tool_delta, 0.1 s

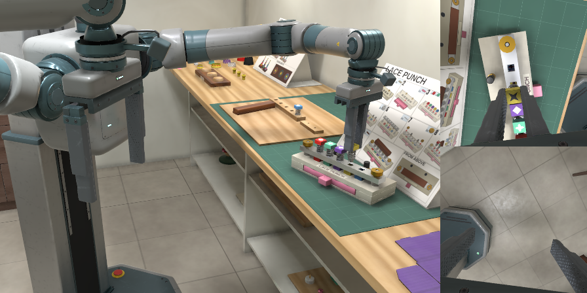R -162 311 633, 0 100 0, -35 0 -94, 128. L 346 459 1101, 0 100 0, -81 0 -59, 23. Base. Camera 1382, 0 39 92, 100 0 0

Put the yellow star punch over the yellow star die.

R500500500500500500500 L500500507500501499477 B500500500
